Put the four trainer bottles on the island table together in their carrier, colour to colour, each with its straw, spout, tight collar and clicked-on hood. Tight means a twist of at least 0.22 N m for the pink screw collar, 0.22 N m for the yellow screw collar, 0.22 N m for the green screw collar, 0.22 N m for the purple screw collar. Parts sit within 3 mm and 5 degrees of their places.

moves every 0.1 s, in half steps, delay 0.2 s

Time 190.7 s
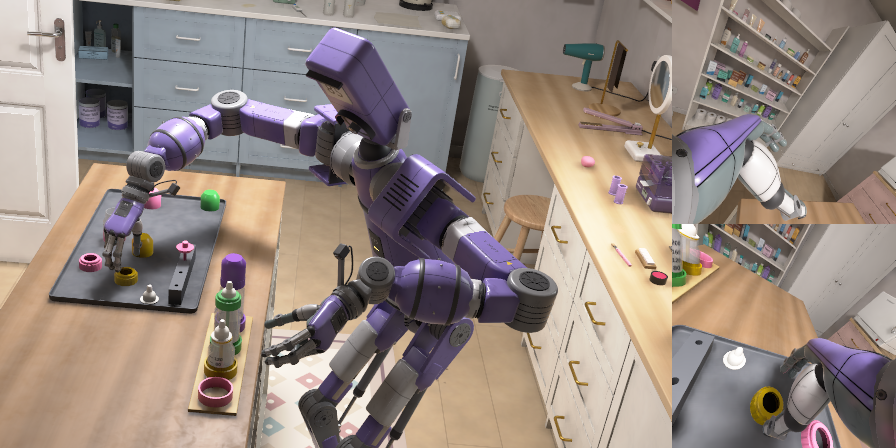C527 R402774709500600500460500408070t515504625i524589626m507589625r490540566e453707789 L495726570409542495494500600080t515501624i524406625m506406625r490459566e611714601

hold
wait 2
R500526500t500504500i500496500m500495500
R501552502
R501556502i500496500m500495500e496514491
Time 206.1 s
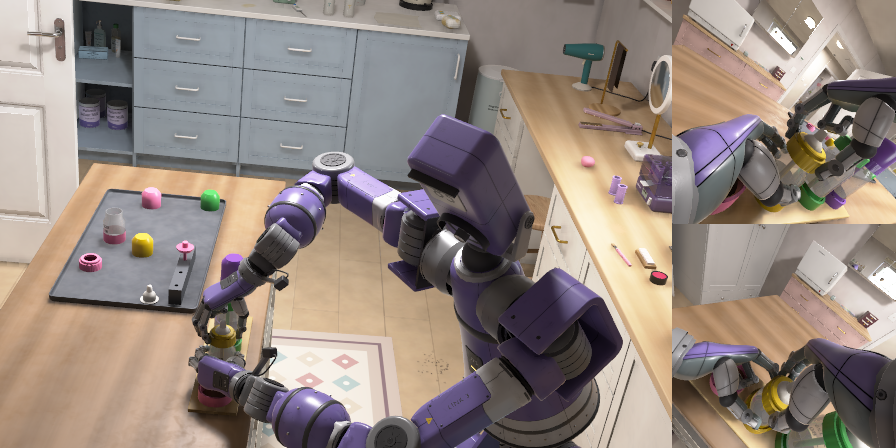C527 R468765626501600499400501497047t513513624i524574625m507575626r490543556e514706697 L469776624501531595600500499049t515485624i523421625m506421625r490458557e552752535

R500502500502608499500e425492414
R502502499502600499500
R502502499502558499500
R502502499502520499500
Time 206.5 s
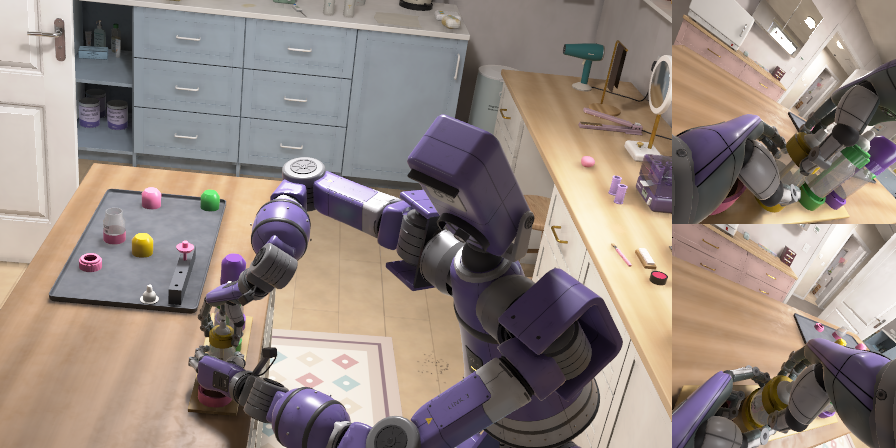C527 R468765626499600499427500569047t514513624i524574625m506575626r490543556e499704680 L469776624501531595600500499049t515485624i523421625m506421625r490458556e552752535

hold
hold
R501500497499496498500t503516498i499492499m500492498
R501500497499494498500t501505500i500498500m500497500
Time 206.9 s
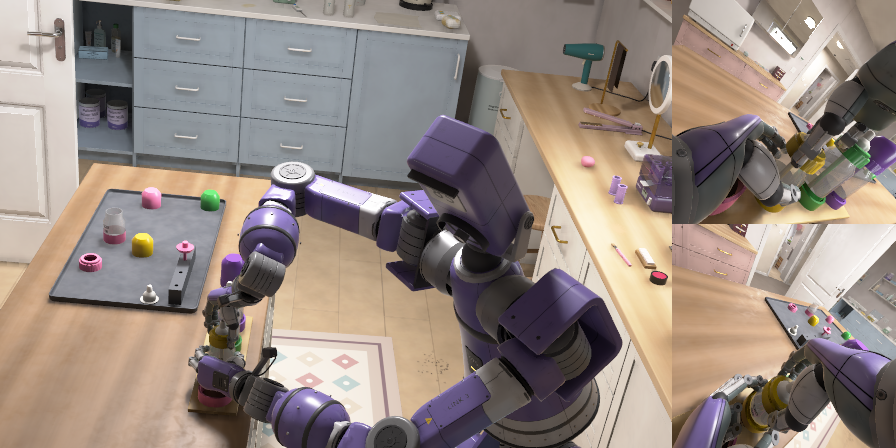C527 R468765627499600500440499580047t514513624i524575625m506575626r490543556e498704678 L469776624501531595600500499049t515485624i523421625m506421625r490458556e552752535

R501500497500492500500t500499500i500501500m500501500
R501500497500484500500t499498500i500501500m500501500
R501498497499448498500t499498500i500501500m500502500
R502498499499412498500t499497500i500501500m500502500
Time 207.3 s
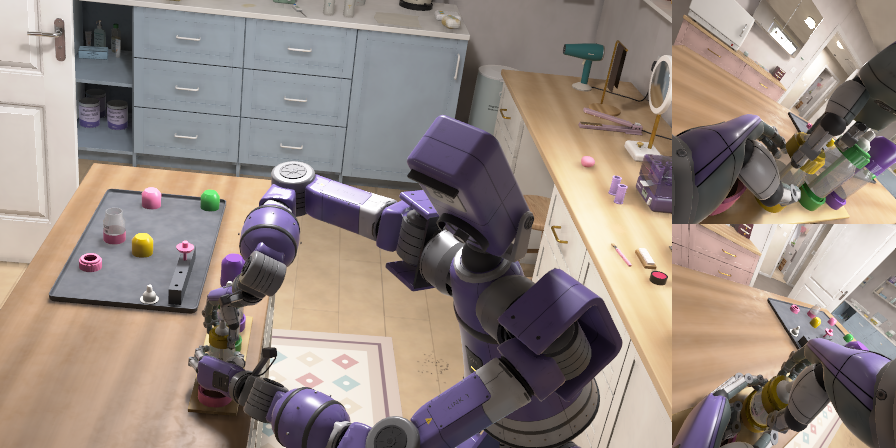C527 R468765626500600500434499575051t515511624i524577626m506577626r490543556e498704679 L469776624501530595600500499049t515485624i523421625m506421625r490458556e552752535

R503498501498396501500t500496500i500506500m500506500r500499502
R502498499498392501500t500499500i499506500r500499505
R500498500500392500500t501501500r500498507
R498500501498394501500t501502500i500501500r500498506
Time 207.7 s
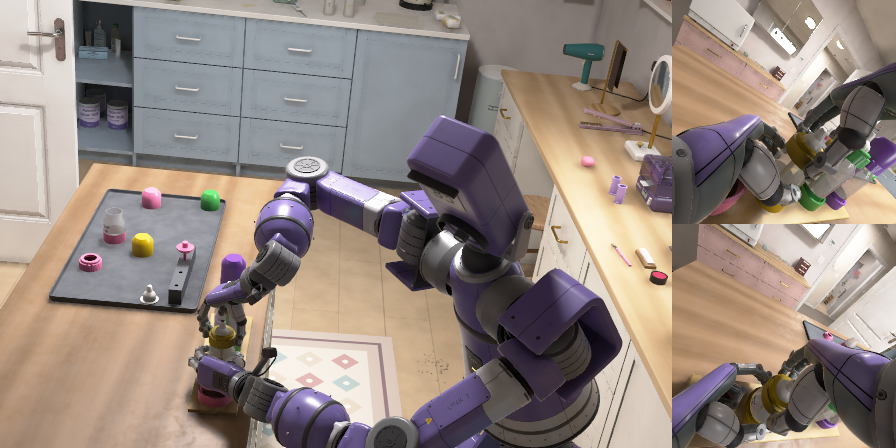C527 R469764626501600500401501513059t514508624i524582626m506582626r490542558e512706695 L469776624501531595600500499049t515485624i523421625m506421625r490458556e552752535

R499500503498400501500r500499505
R499498503498410501500m500499500
R498498501497414499500t500501500r500500502
R498500501497418499500
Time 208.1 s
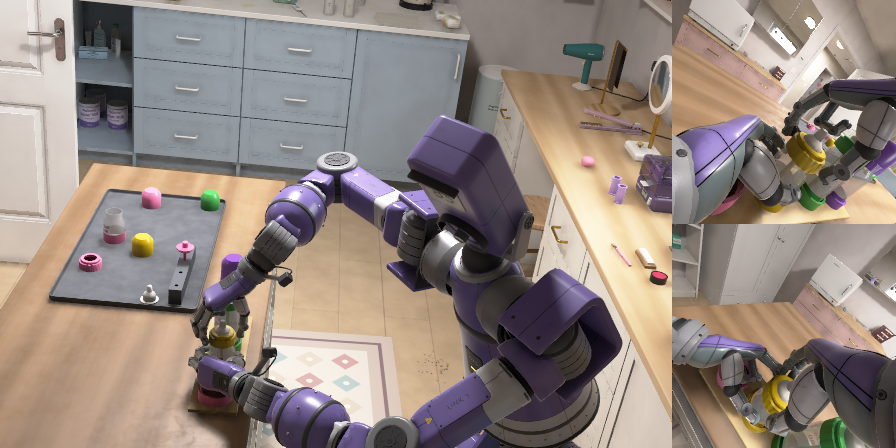C527 R469764626500600502414501448059t515510624i524583626m506584626r490540564e525706705 L469776624501531595600500499049t515485624i523421625m506421625r490458556e552752535

R498498501497422499500r500500501
R497498499498450501500
R497498499498480501500
R500500500
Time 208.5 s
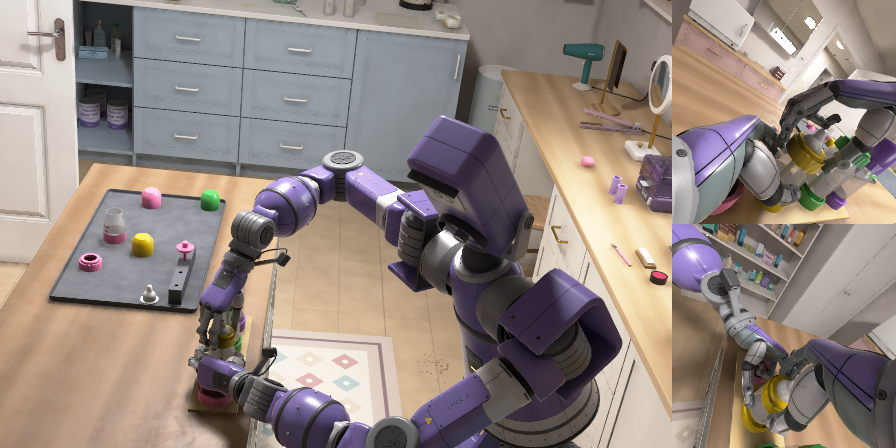C527 R469764626500600500457500410058t515510624i524583626m506583626r490540566e524706704 L469776624501531595600500499049t515485624i523421625m506421625r490458556e552752535

hold
Rt500502500i500498500m500497500
R500500500500504500500t500505500i500495500m500494500
R500500500500506500500
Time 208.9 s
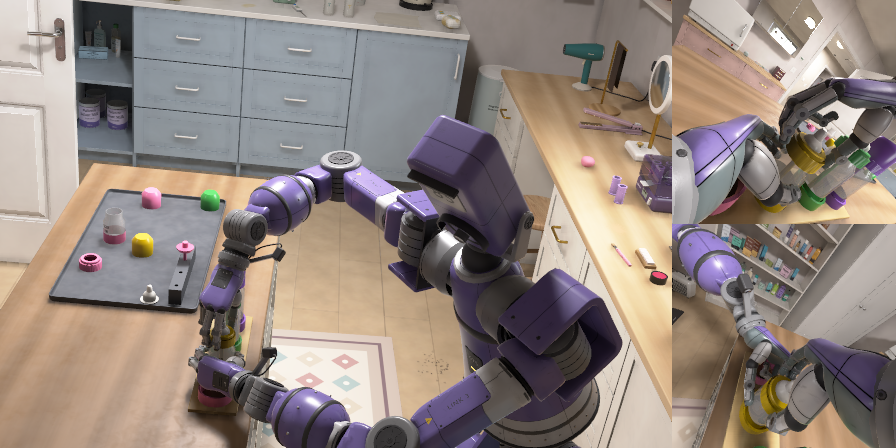C527 R469764626500600500461500408057t515511624i524583626m506582626r490540566e524706704 L469776624501531595600500499049t515485624i523421625m506421625r490458556e552752535

R500500500500506500500t500499500i500495500m500494500
R500500500500508500500t500499500i500495500m500499499
R501502502502534499500i500494500
R501502502502564499500i500497500
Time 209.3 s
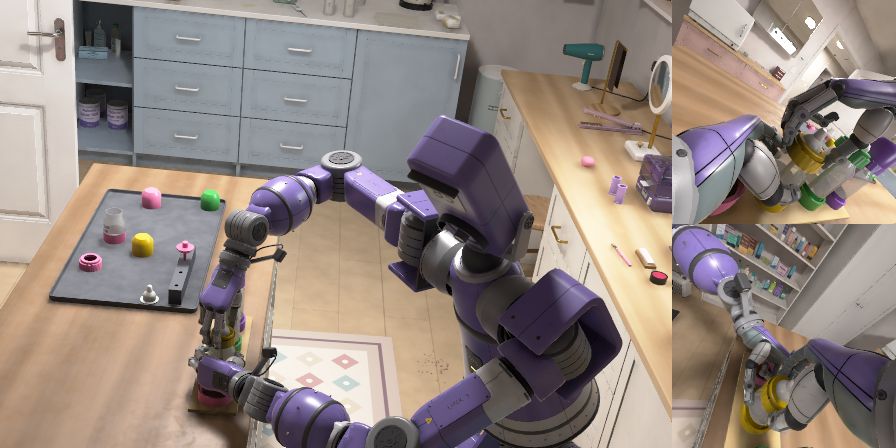C527 R469764626500600500457500410051t515512624i524578626m506577626r490540566e524706705 L469776624501531595600500499049t515485624i523421625m506421625r490458556e552752535

R500500500500578500500t501508499i499497499m500495499r500500499
R500502500500584500500t502516498i498493498m500491498r500500497
R500502500500588500500t502522497i498489498m500488498
R497500499500594500500t501520497m500488497r500500497
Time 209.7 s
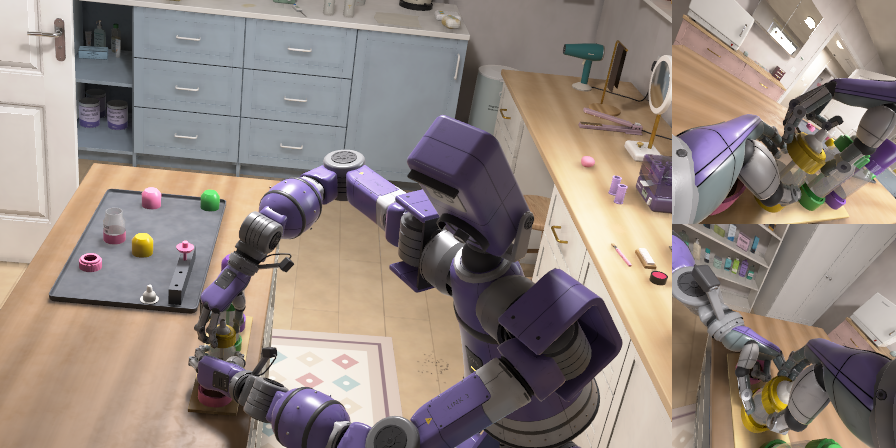C527 R469764626501600501421501438049t515513624i524576626m506577625r490540566e525706705 L469776625501531595600500499049t515485624i523421625m506421625r490458556e552752535

R499500498500602500500t501520497i499488498m500488497r500500497
R500500500501610502500m500488497e416502433
R500500500501610502500r500500497
R500500500502608499500
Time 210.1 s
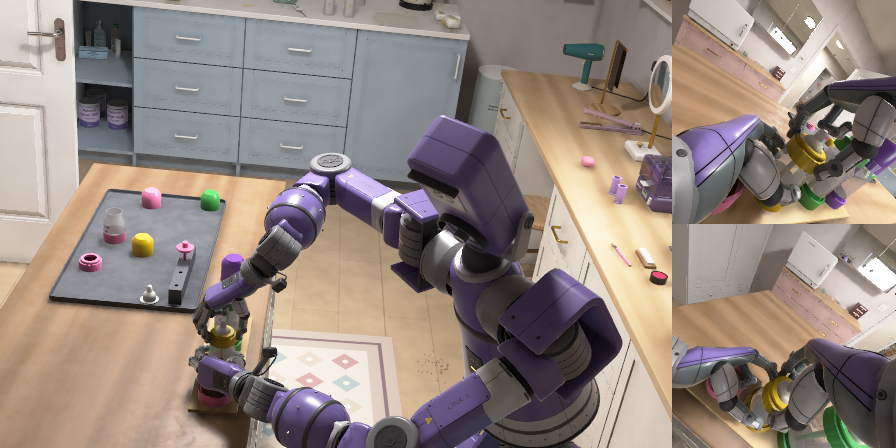C527 R469764626501600499400501507047t514514624i524575625m506576625r490540562e512707695 L469776625501531595600500499049t515485624i524421625m506421625r490458556e552752535

R502502499501608497500i498489498r500501497
R501500497502578499500
R503500497504534498500
Rr500501498
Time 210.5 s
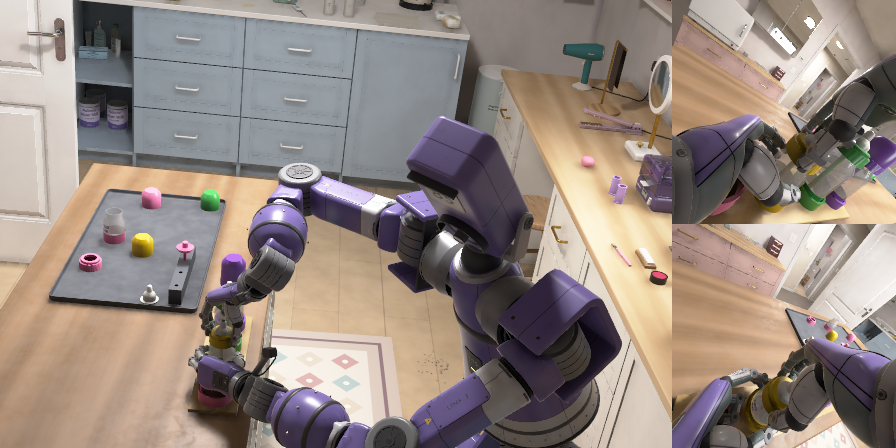C527 R468764626499600499434500575047t514514624i524575625m506576625r490541558e498708679 L469776624501531595600500499049t515485624i524421625m506421625r490458556e552752534

hold
Rt502518497i499490498m499489497
R502502499499496498500t501508499i499496499m500495499r500500501
R502500499499492498500t500499500i500501500m501500500r500499501
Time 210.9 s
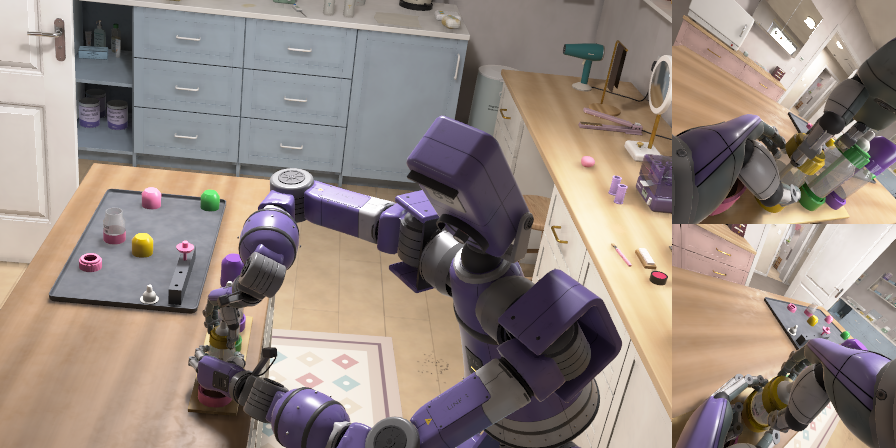C527 R468764626499600500440499580047t514514624i524575625m506576625r490542556e497708678 L469776624501531595600500499049t515485624i524421625m506421625r490458556e552752534

R502500499499490498500i500501500m500501500
R502500499499490498500t499498500i500501500m500502500
R500500500499462498500t499498500i500501500m500502500
R500500500499422498500t499496500i500503500m500503500
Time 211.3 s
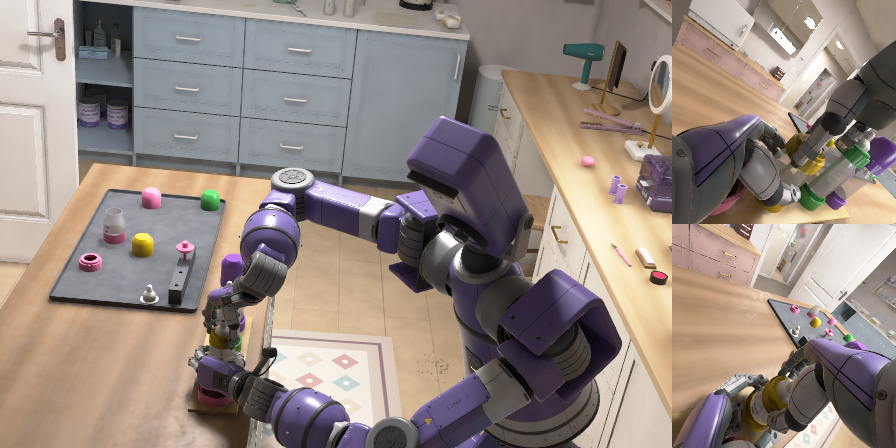C527 R469764626500600500435500576051t515512624i524578625m506579625r490541557e498708679 L469776624501531595600500499049t515485624i524421625m506421625r490458556e552752535

R501500502500398500500i500503500m500503500
R501500502500392500500t500499500
R500500500500390500500i500503500m500502500r500499504
R500500500498392501500t501502500r500499506
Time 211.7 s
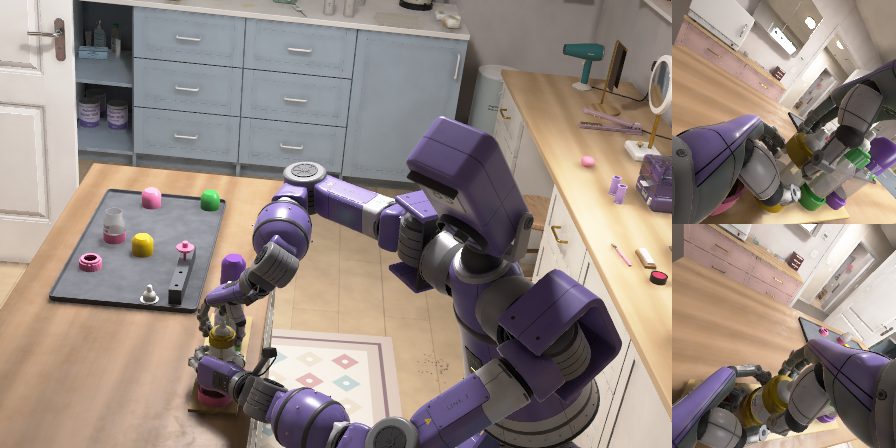C527 R469765626500600500404500529057t514509624i524580625m506581625r490541557e511707694 L469776624501531595600500499049t515485624i524421625m506421625r490458556e552752535

R501500502497398499500
R501500502497406499500i499500500r500500505
R498498501498414501500
R498498501498418501500 Lt502464490i499518497m499517496r500499500
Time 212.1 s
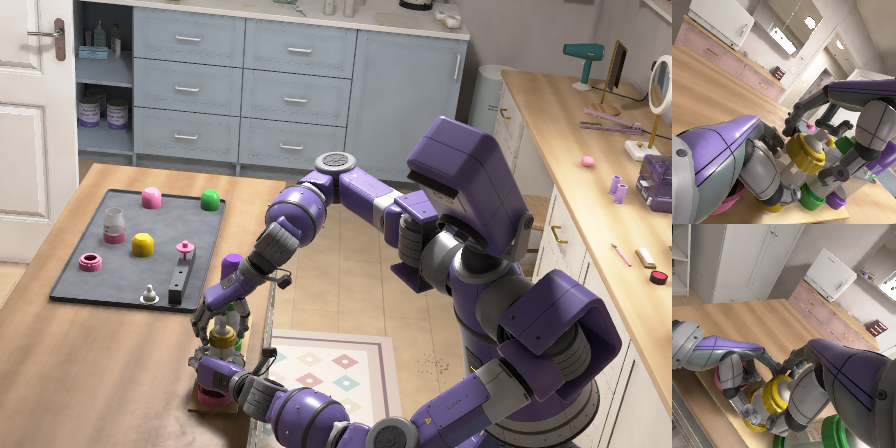C527 R469765626501600501412502453058t515510624i524583625m506583625r490540563e524706705 L469776624501531595600500499049t515485624i524421625m506421625r490458556e552752535

R498498501497420499500r500500501
R497498499497436499500
R497500499498470501500
hold
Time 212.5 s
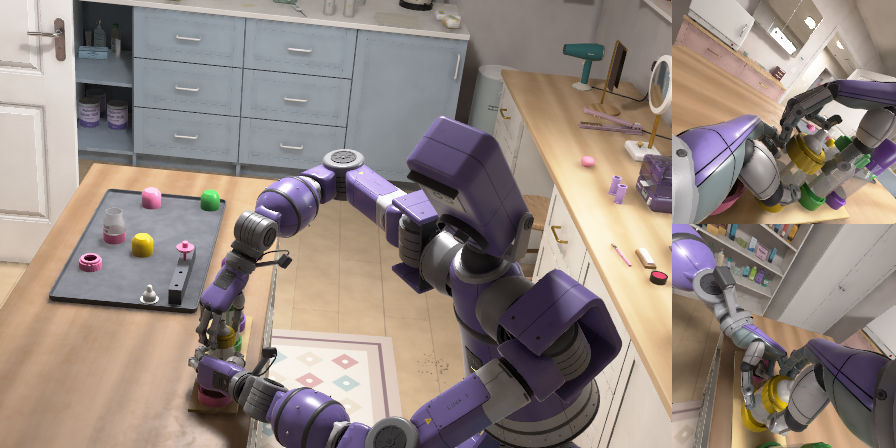C527 R469764626500600501454501411057t515510624i523582625m506583625r490540565e524705704 L469776624501531595600500499049t515485624i524421625m506421625r490457556e552752535

hold
R500500500499502498500t500503500i500497500m500497500
R500500500500504500500t500505500i500495500m500495500
R500500500500506500500t500505500m500495500
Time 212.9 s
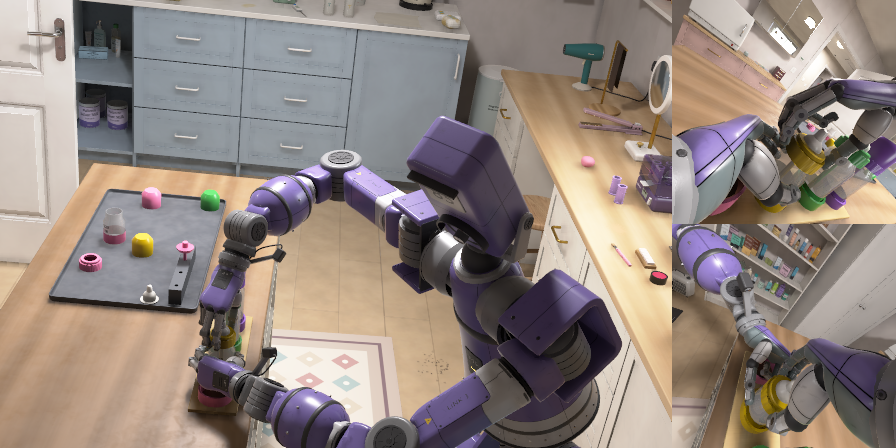C527 R469764626500600500460500408057t515511624i523582625m506583625r490540566e524705704 L469776624501531595600500499049t515485624i524421625m506421625r490457556e552752535

R500500500500512500500t501500500i500495500m500495500
R500502500500538500500t501499500i501500500m500495500
R500502500500564500500t501504500i500499500m500498500
R500500500500578500500t501514499i499496500m500496499r500500498
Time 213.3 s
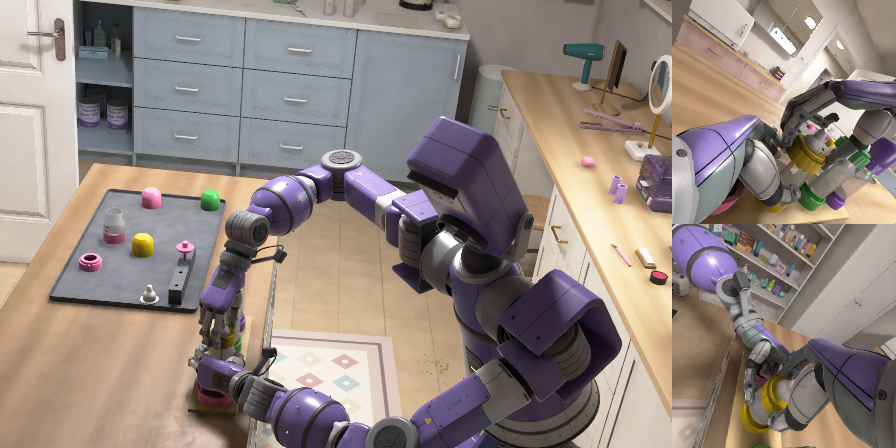C527 R469764626500600500452500412051t514512624i524578625m506578626r490540566e525705705 L469776624501531595600500499049t515485624i524421625m506421625r490457556e552752535

R500502500500584500500t502522497i499491499m500493498r500500497
R499500498500588500500t502521496i499490498m500491497
R499500498500596500500t502521496i499489498m499488497r500500497
R499502498500604500500i499489498r500500497
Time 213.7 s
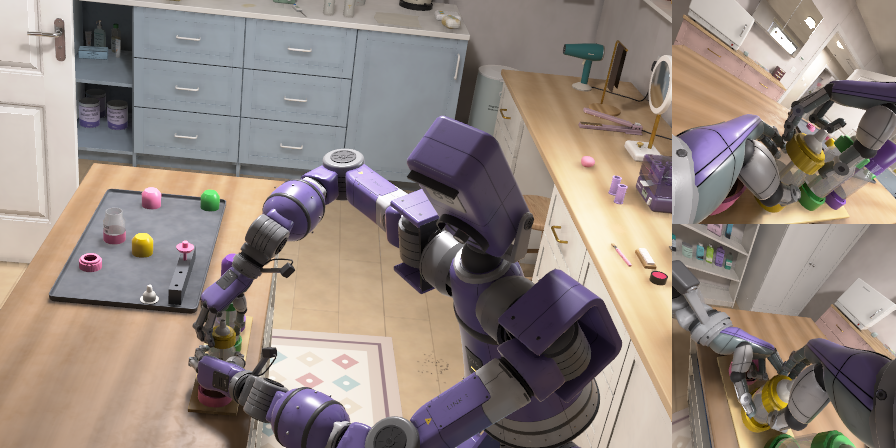C527 R469765626501600500411501454048t514515624i524577626m507578625r490540563e523706704 L469776624501531595600500499049t515485624i524421625m506421625r490457556e552752535

R499502498500610500500
R499500498502610499500r500500497e414514419
R500502500502612499500
R500502500502608499500r500501497
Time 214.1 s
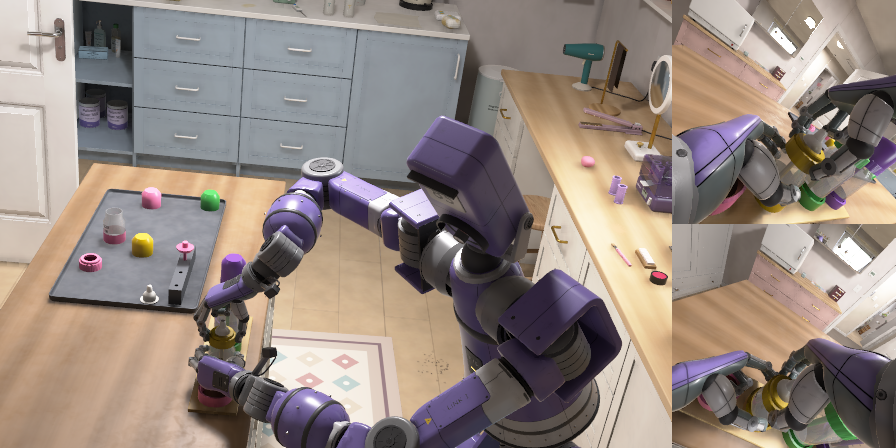C527 R469765626500600499404501529047t514515624i524577625m506577625r490540560e507709691 L469776624501531595600500499049t515485624i524421625m506421625r490457556e552752535

R502500499504574498500
R501500497504530498500
R502500499r500501499
hold
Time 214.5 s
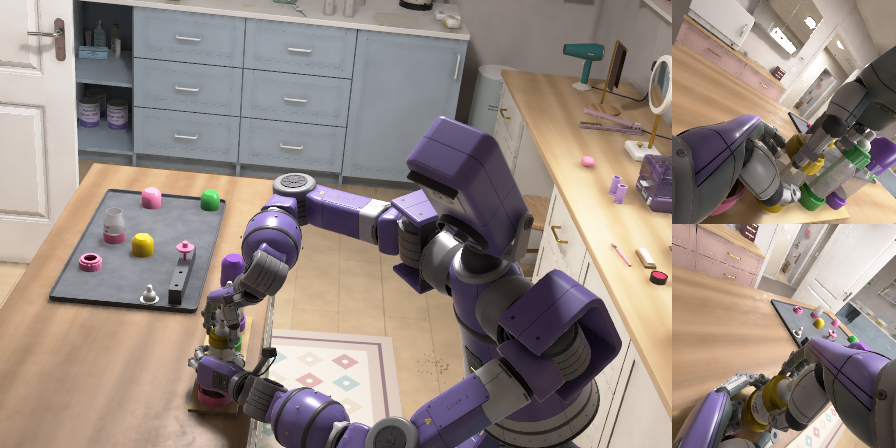C527 R468765626499600500439500580047t514515624i524577625m506577625r490541557e498712679 L469776624501531595600500499049t515485624i524421625m506421625r490457556e552752535

Rt502518498i499491499m500490498
R502500499499498498500t501508499i500496499m500496499
R502500499499494498500t500499500i500501500m500501500r500499501
R500500500500490500500i500501500
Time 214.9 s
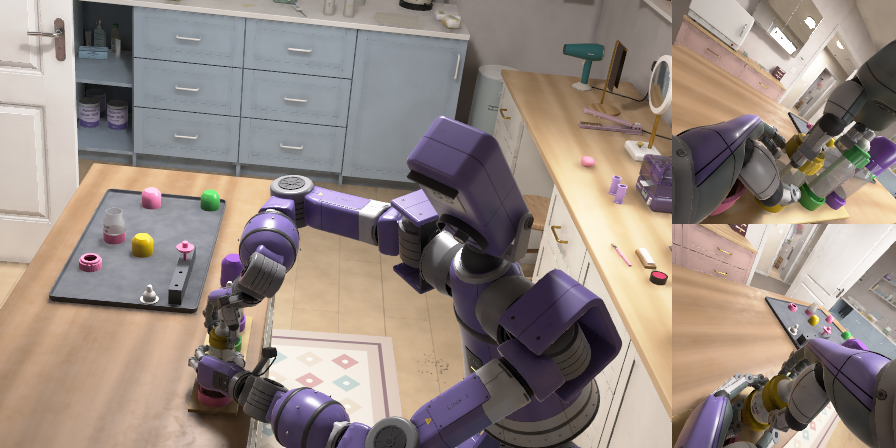C527 R469765626500600500440499580048t514515624i524577625m506577625r490542556e498712679 L469776624501531595600500499049t515485624i524421625m506421625r490457556e552752535

R500500500500488500500t499498500i500501500m500501500
R500500500500458500500t499498500i500502500m500502500
R500500500500418500500t499496500i500503500m500503500
R501500502500396500500t500497500i500503500m500503500
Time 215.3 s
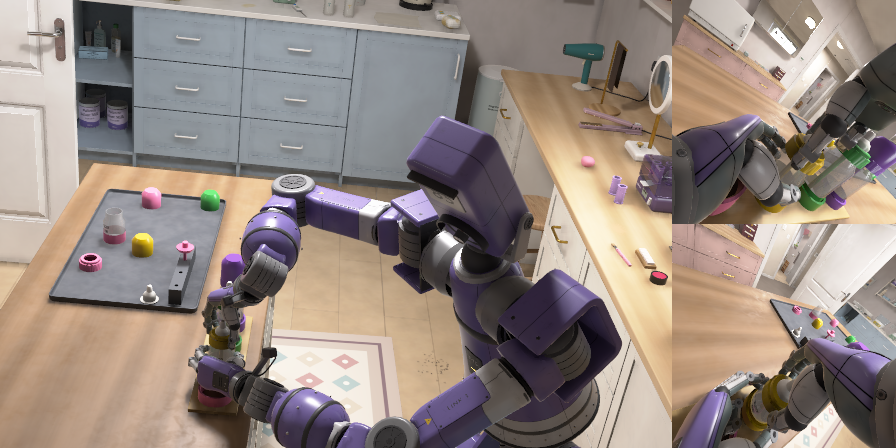C527 R469765626500600500432500574052t515513624i524579625m506580625r490541557e500711682 L469776624501530595600500499049t515485624i524421625m506421625r490457556e552752535

R501500502499394498500t500499500r500500501
R500500500498394501500t501500500r500499504
R500498500498390501500t501501500r500499506
R501498502498398501500r500499506
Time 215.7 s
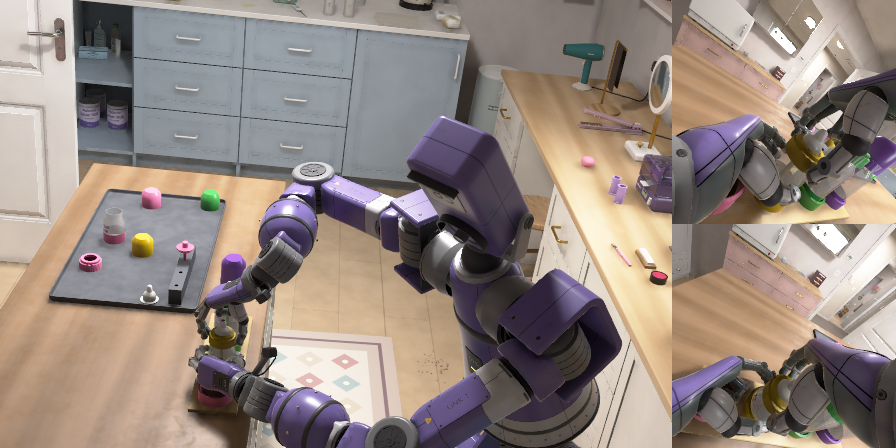C527 R469765626501600501400501507058t514510624i524582625m506583625r490541558e515708698 L469776624501531595600500499049t515485624i524421625m506421625r490457556e552752535

R499498503497408499500r500500505
R498500501497414499500
R496498500498420501500
R496500502498420501500
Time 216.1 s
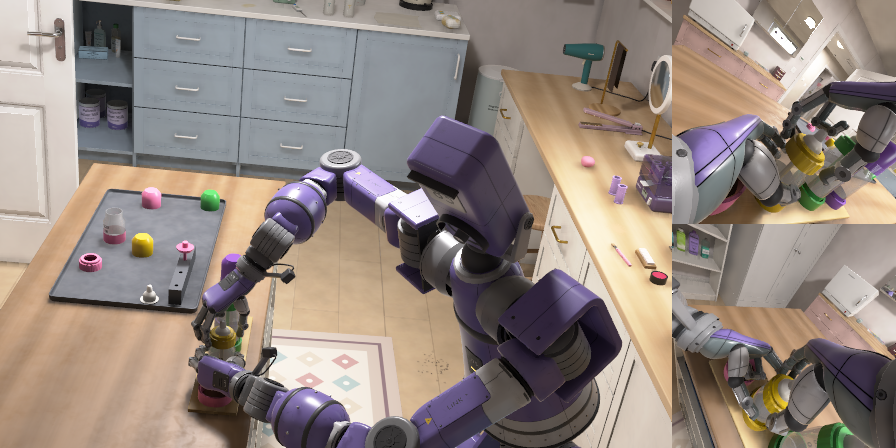C527 R469765626501600501421501438057t515511624i524582625m506583625r490540565e525704705 L469776624501531595600500499049t515485624i524421625m506421625r490457556e552752535

R497498499497440499500 Lt504464490i498519497
R497498499498472501500
hold
hold
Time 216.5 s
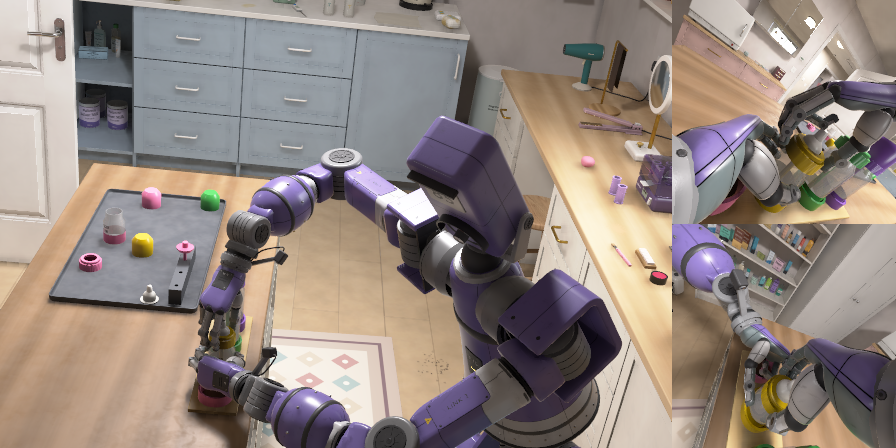C527 R469765626500600500460500408057t515511624i524582625m506583625r490540566e523705704 L469776624501531595600500499049t515485624i524421625m506421625r490457556e552752535

Rt500501500i500499500m500499500
R500500500499502498500t500505500i500495500m500495500
R500500500499506498500
R500500500500506500500t500501500i500495500m500495500
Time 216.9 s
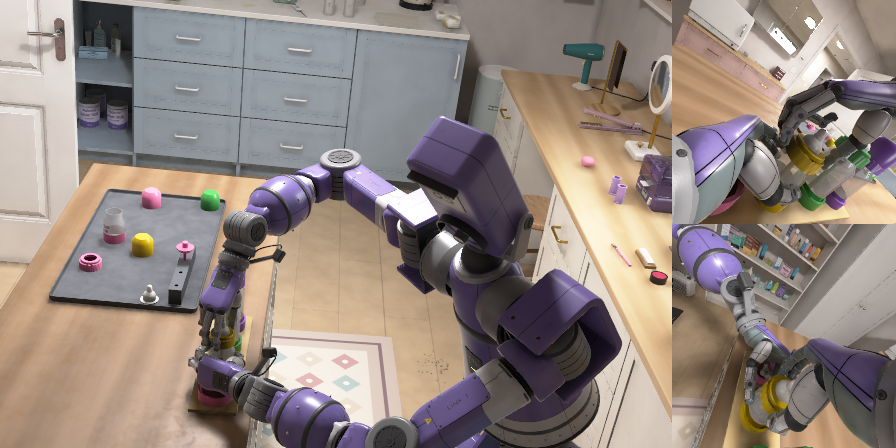C527 R469765626500600500460500408053t515512624i524580625m506580625r490540566e523705704 L469776624501531595600500499049t515485624i524421626m506421625r490457556e552752535

R502500499500510500500t500499500i500495500m500495500
R500502500500536500500i499500500m500495500
R501502502502564499500t501505500i500499500m500499500
R503502501502576499500t502514499i499496500m500497499r500500498
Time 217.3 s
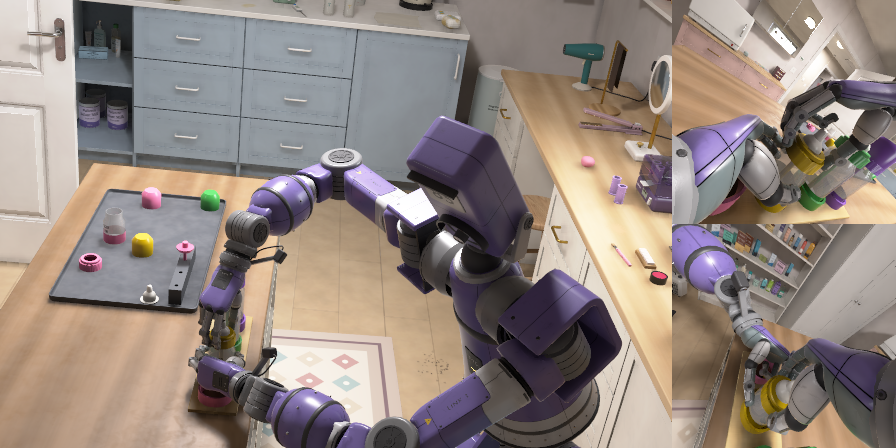C527 R469765626500600500448500415051t514511624i524576625m506576626r490540566e525704705 L469776624501531595600500499049t515485624i524421626m506421625r490457556e552752535

R502502499500582500500t502521498i499491499m500493498r500500497
R499502498501588502500t502521497i499490498m500490497
R499502498501596502500t503521497i499488498m500488497r500500497
R499502498500604500500r500500497
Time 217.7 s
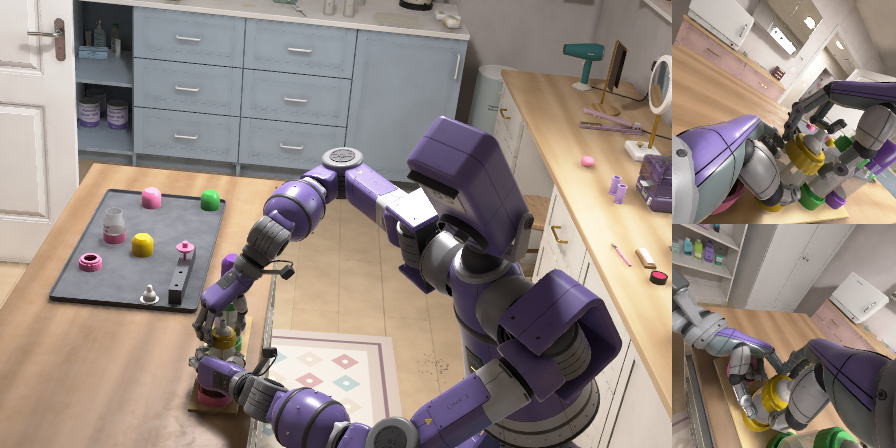C527 R469765626501600500409501459048t514514624i524577626m506577625r490540563e523705704 L469776624501531595600500499049t515485624i524421626m506421625r490457556e552752535

R499502498500606500500
R499502498503608501500r500500497e416532418
R499502498503598501500
R501502497502576499500t504522496r500501497
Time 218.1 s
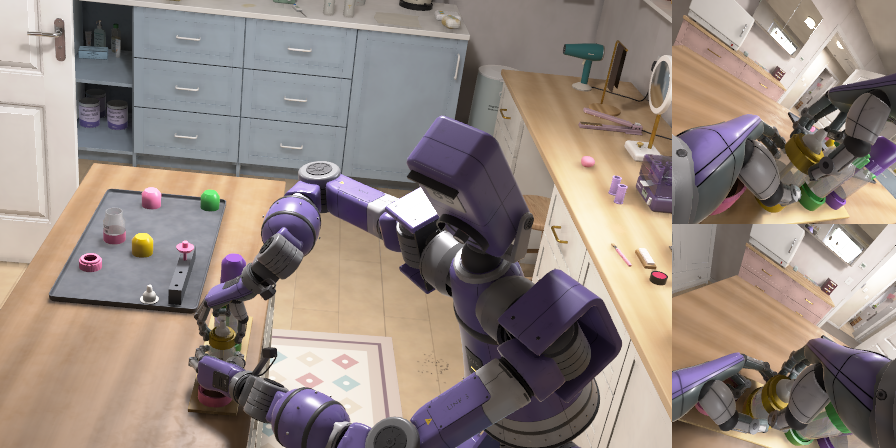C527 R469765626500600499407501537047t514514624i524576625m506577625r490540560e508711691 L469776624501531595600500499049t515485624i524421626m506421625r490457556e552752535

R502502499501566497500e461510447
R502502499502554499500e467490451
R501502497502530499500r500501499
hold
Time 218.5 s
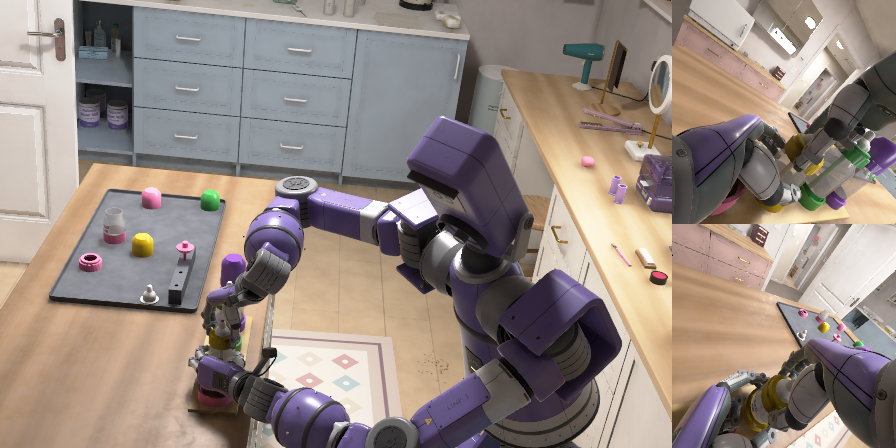C527 R469765626499600499437500577047t514514624i524576625m506577625r490541557e499713680 L469776624501531595600500499049t515485624i524421626m506421625r490457556e552752535

hold
Rr499501499
R499502498501498497500t502513499i499493499m500493499r500501499
R499502498501494497500t500502500i500499500m500499500r500500501 Lt502464489i498519496m500517496
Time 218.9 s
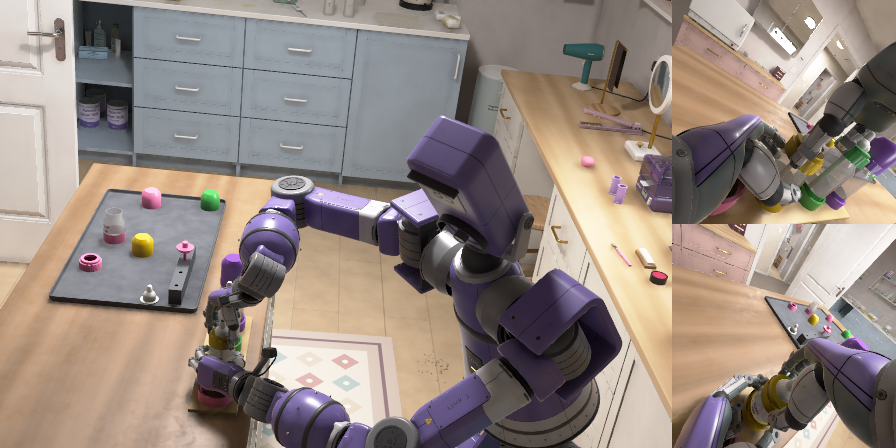C527 R469765626499600500440500580047t515514624i524577625m506577625r490542556e498712679 L469776624501531595600500499049t515485624i524421626m506421625r490457556e552752535

R501502497500490500500t500499500i500501500m500501500r501499501
R502502499500490500500t500499500i500502500m500502500
R500502500499476498500t500498500i500502500m500502500
R500500500499438498500t500497500i500502500m500502500
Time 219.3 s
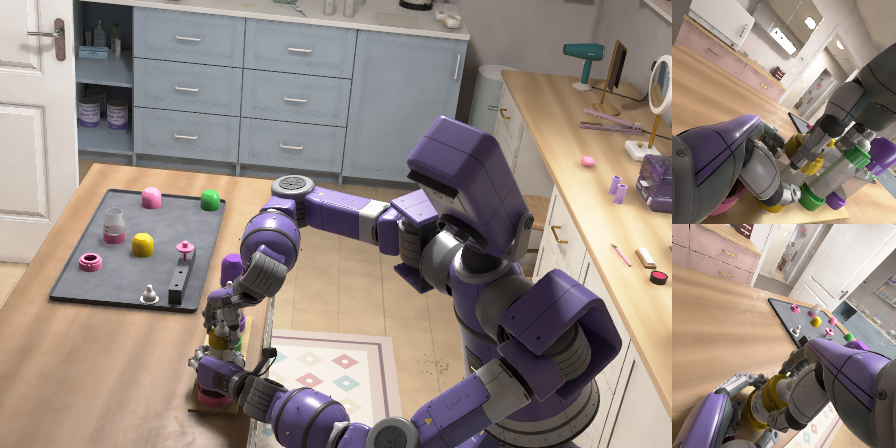C527 R469765626499600500436500577051t514513625i524579626m506579625r491542557e499712680 L469776624501530595600500499049t515485624i524421626m506421625r490457556e552752535

R500500500500404500500t500496500i500503500m500503500
R501500502500392500500t500498500m500503500
R501498502500390500500i500502500r500499502
R500498500498390501500t500501500r499499505
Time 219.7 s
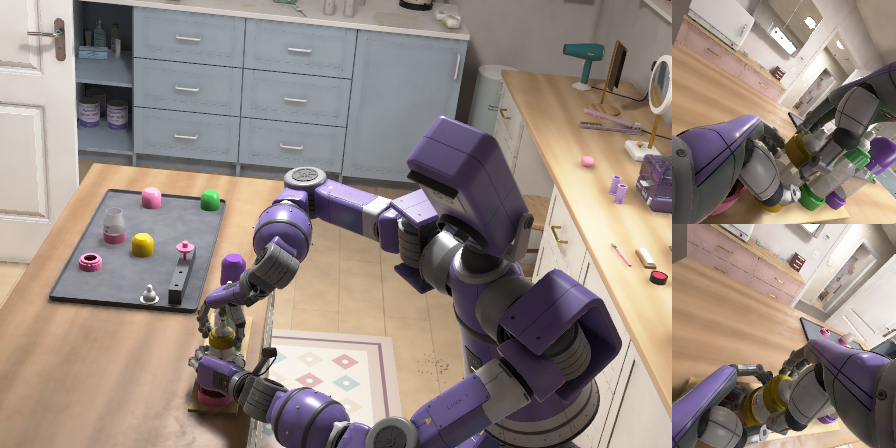C527 R469765626501600500404501527058t514509625i524582626m506582625r491542557e509709693 L469776624501531595600500499049t515485624i524421626m506421625r490457556e552752535

R500500500498396501500r499499506
R501498502498404501500r500499506
R499498503498412501500r500500504
R498498501497418499500r500500503
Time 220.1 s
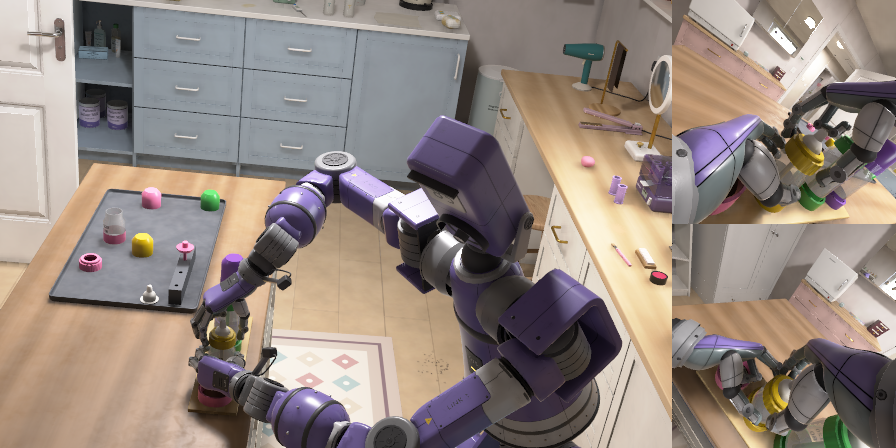C527 R469765626500600501416501445058t514510625i524582626m506583625r490540564e523705704 L469776624501531595600500499049t515485624i524421626m506421625r490457556e552752535

R498500501497420499500
R496498500498424501500
R497498499498452501500
hold
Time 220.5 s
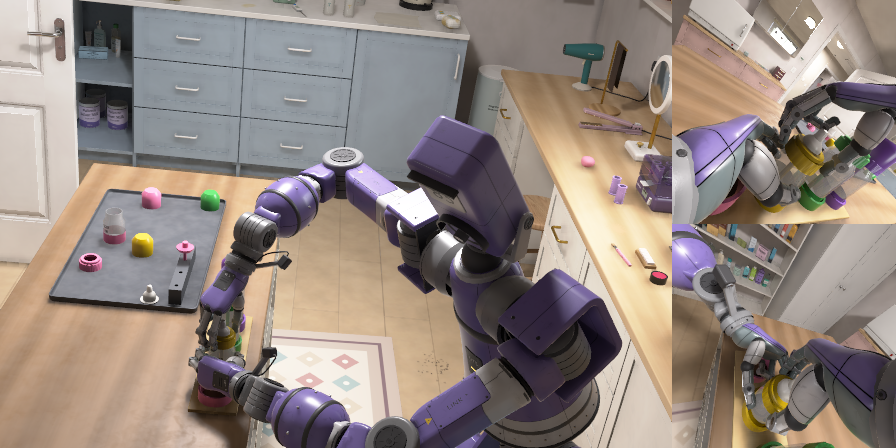C527 R469765626500600501454501411058t514510625i524582626m506583625r490540566e524704704 L469776624501531595600500499049t515485624i524421626m506421625r490457556e552752535

hold
hold
R500500500500502500500t501502500i500497500m500497500
R500500500500504500500t501505500i500495500m500495500
